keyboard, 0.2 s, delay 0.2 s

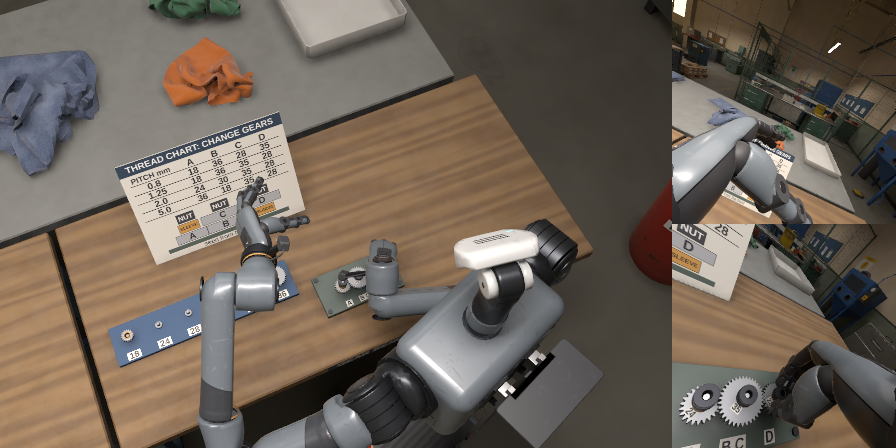R 109 1652 716, 0 100 0, 15 0 99, 18, tips 17 29 124, 25 64 125, 6 63 125, -14 42 57. L -104 1217 662, 53 45 71, 79 4 -61, 96, tips 17 13 122, 29 -106 123, 6 -107 125, -18 -107 121. Base. Camera 2581, 0 89 45, 100 0 0

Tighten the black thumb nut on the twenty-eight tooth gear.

R> d1 q19 z11 thumb 0 -5 0 index 1 6 0 middle 0 5 0 ring 0 -1 2
